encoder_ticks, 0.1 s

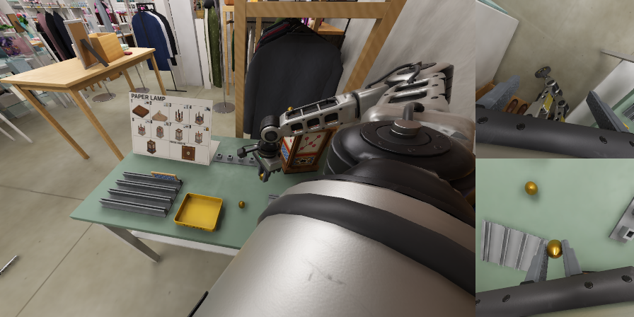R joints 79 98 -110 124 73 -64 -34, 261 -410 109, 0 0 -100, 89 -45 0, 23. L joints 109 105 -85 132 103 -111 81, 240 400 331, 0 0 -100, 79 -62 0, 110. Torso joints 458. Base. Head -50 45. Camera 92 -62 574, 46 -54 -71, -77 -64 0
2948,3158,798,3454,2878,1319,1666,23,3292,3239,1079,3550,3216,790,2973,110,458,0,0,2048,1480,2559

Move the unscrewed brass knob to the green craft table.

2892,3051,750,3406,2810,1405,1867,0,3292,3239,1078,3550,3216,790,2972,110,458,0,0,2048,1482,2559
